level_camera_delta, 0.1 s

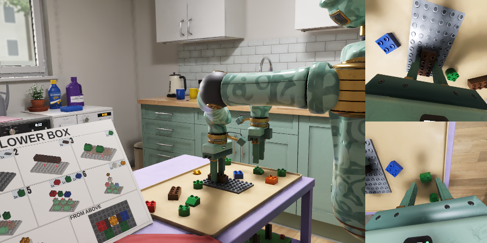R 270 338 1214, -1 100 0, 51 1 86, 48. L 110 373 1119, -1 100 0, -65 -1 -76, 31. Base. Camera 401, 0 16 99, 100 3 0

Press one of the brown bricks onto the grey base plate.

R499501501500500500500 L499517499500500500470 B500500500
